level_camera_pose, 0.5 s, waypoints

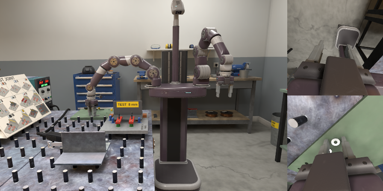R -418 446 1496, -1 100 0, -85 -1 52, 38. L 511 249 1226, 0 100 1, -100 0 6, 65. Base. Camera 481, 0 19 98, 100 2 0
R396611624499600500415499552038 L628562557500600501400500506065 B500500500

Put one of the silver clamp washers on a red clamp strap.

R396608623499600500415499552014
